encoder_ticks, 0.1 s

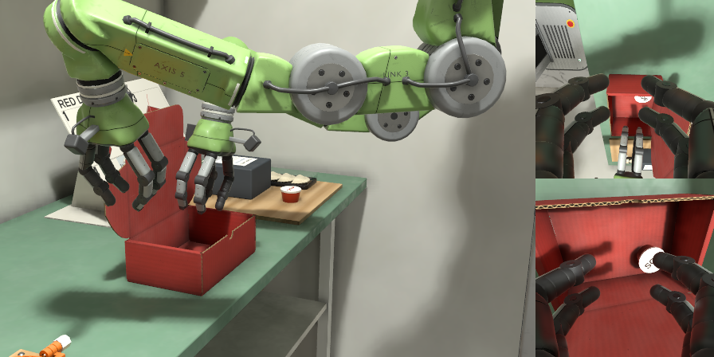R joints -28 3 38 72 142 129 75, 495 53 117, 9 22 -97, 0 98 22, 53, tips 18 -35 146, 18 35 147, -18 34 147, -18 -35 146. L joints 28 -11 86 36 124 165 -95, 471 309 209, 0 -31 -95, 100 0 0, 30, tips 18 23 146, 18 -23 147, -18 -23 147, -18 23 147. Torso joints 759. Base. Camera -69 1089 489, 37 -89 -27, -92 -39 1
1727,2078,2484,2871,3662,3513,2902,53,18,-35,146,18,35,147,-18,34,147,-18,-35,146,2363,1917,3025,2463,3457,3924,969,30,18,23,146,18,-23,147,-18,-23,147,-18,23,147,759,0,0,2048

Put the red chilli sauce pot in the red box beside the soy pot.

1801,2006,2543,2898,3609,3589,2781,54,18,-35,146,18,35,147,-18,35,147,-18,-35,146,2363,1918,3023,2464,3458,3923,969,30,18,23,147,18,-23,147,-18,-23,147,-18,23,147,759,0,0,2048
